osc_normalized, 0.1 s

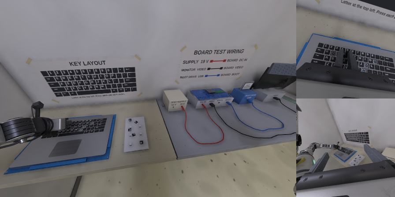R 228 -251 383, 62 79 -7, 78 -62 -11, 110. L 531 351 44, 73 0 -68, 0 -100 0, 15. Base. Camera 127 -13 437, 81 -12 -57, -15 -99 0

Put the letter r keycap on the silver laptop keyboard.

[0.000, 0.000, 0.000, 0.000, 0.000, 0.000, -1.00, 0.006, -0.001, -0.019, 0.000, 0.000, 0.000, 0.78, 0.000, 0.000, 0.000]
